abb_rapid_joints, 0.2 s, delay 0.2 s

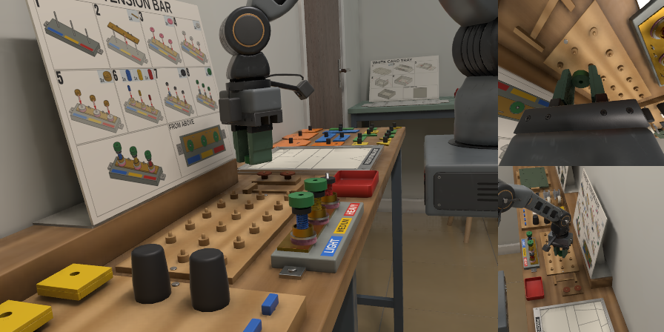R joints -31 28 107 0 45 -24, 435 230 79, 0 0 -100, -83 56 0, 27. Torso joints 483. Camera 182 906 202, 36 -91 -19, -93 -35 -8
MoveAbsJ [-31.5,27.6,107.4,-0.1,45.1,-24.1], vmax, fine, tool0;
g_MoveTo 26.5;
Set_torso [483.1];

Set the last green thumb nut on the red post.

MoveAbsJ [-35.9,23.9,112.6,0.3,43.9,-53.6], vmax, fine, tool0;
g_MoveTo 21.6;
